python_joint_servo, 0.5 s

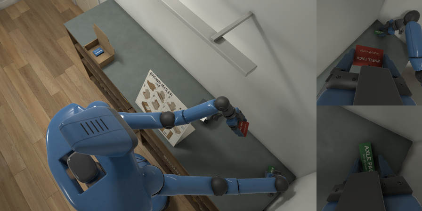R joints 38 68 32 23 -86 -72, 700 -590 21, 41 17 -89, 55 -83 10, 54. L joints -36 80 51 17 -91 -14, 655 -291 287, 31 -59 -74, -85 -52 6, 84. Torso joints 509. Base. Camera -1 -421 1574, 27 36 -89, 78 -62 -2
right.servo_j([0.662, 1.187, 0.558, 0.400, -1.507, -1.252])
right.gripper.move(0.054)
left.servo_j([-0.637, 1.393, 0.886, 0.299, -1.594, -0.252])
left.gripper.move(0.084)
torso.move(0.509)
base.move(0.000, 0.000, 0.000)

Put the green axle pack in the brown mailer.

right.servo_j([0.662, 1.183, 0.570, 0.400, -1.514, -1.248])
right.gripper.move(0.047)
left.servo_j([-0.637, 1.392, 0.887, 0.299, -1.595, -0.252])
left.gripper.move(0.081)
